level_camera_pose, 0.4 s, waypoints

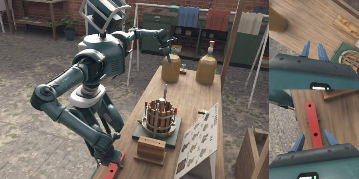R -70 822 813, 12 90 41, 96 0 -29, 66. L 283 591 1608, 40 91 8, 4 7 -100, 28. Base. Camera 913, 2 46 89, 100 -5 0
R483706453512590541596500471066 L571648652540591508504507400028 B500500500

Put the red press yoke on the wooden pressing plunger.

R483722453512591540596501471066
